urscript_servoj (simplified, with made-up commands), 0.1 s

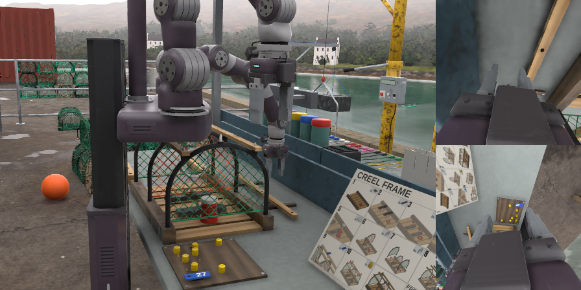R joints 52 -11 30 114 0 47 7, 232 -407 453, 0 1 -100, -87 -50 0, 74. L joints 29 82 14 48 1 35 -109, 496 427 83, 0 0 -100, -98 -18 0, 44. Torso joints 877. Base. Camera -26 -1318 591, 15 97 -21, 99 -15 2
right: servoj([0.9146, -0.1841, 0.5205, 1.9810, 0.0072, 0.8276, 0.1307])
right: rq_move(53)
left: servoj([0.5032, 1.4395, 0.2500, 0.8353, 0.0093, 0.6155, -1.8999])
left: rq_move(135)
set_torso([0.877])
set_base([0.000, 0.000, 0.0000])

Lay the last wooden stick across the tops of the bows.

right: servoj([0.9179, -0.1824, 0.5205, 1.9796, 0.0080, 0.8276, 0.1267])
left: servoj([0.5020, 1.4326, 0.2547, 0.8423, 0.0086, 0.6081, -1.8982])
set_base([-0.001, -0.002, -0.0001])
